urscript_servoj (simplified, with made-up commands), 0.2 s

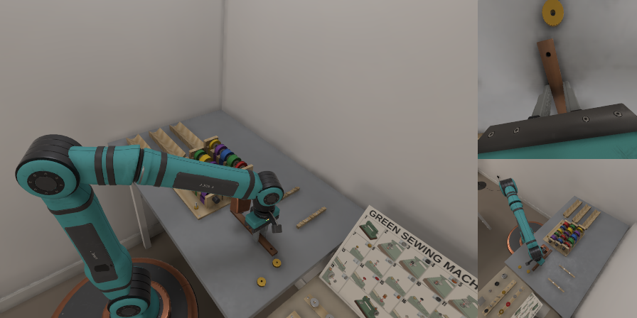R joints 3 -11 121 0 70 -115, 521 -24 13, 0 0 -100, -92 -38 0, 23. Camera 246 -585 811, 24 76 -61, 96 -26 6
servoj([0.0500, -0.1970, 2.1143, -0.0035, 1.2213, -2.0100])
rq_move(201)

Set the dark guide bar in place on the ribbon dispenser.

servoj([0.0504, -0.1972, 2.1118, -0.0036, 1.2244, -2.0103])
rq_move(217)
